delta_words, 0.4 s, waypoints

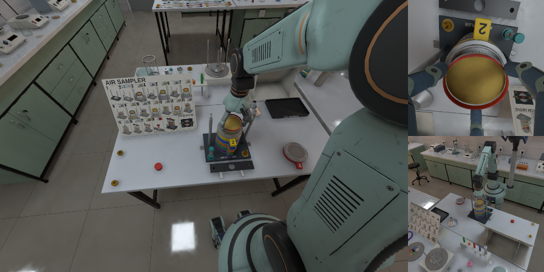R 115 468 391, -1 100 0, -96 -1 29, 83, tips 0 -49 147, 43 24 147, -43 25 147. Base. Head -12 56. Camera 679, 0 83 56, 100 0 0

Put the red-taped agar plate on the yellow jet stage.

R down 26 away 1 tipaway 0 close 15t500505499i492496499m507496500
